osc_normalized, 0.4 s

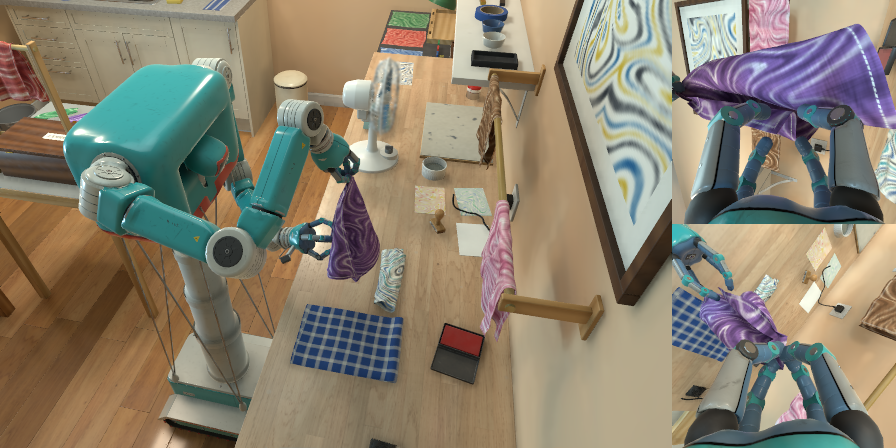R 497 -46 1342, 37 39 -85, 92 -2 39, 3, tips 0 -8 121, 2 0 118, 0 9 121, -10 0 122. L 457 -37 1107, 92 -18 34, 10 -74 -67, 42, tips 0 28 123, 27 0 123, 0 -28 123, -27 0 123. Base. Camera 669 -909 2011, -16 71 -69, 98 22 -1

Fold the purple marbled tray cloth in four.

[0.000, 0.000, 0.000, 0.000, 0.000, 0.000, 1.00, 0.000, 0.000, 0.000, 0.000, 0.000, 0.000, 0.000, 0.000, 0.000, 0.000, 0.000, 0.000, 0.051, 0.004, 0.018, 0.000, 0.000, 0.000, 0.33, 0.000, 0.000, 0.000, 0.000, 0.000, 0.000, 0.000, 0.000, 0.000, 0.000, 0.000, 0.000, 0.000, 0.000, 0.000]
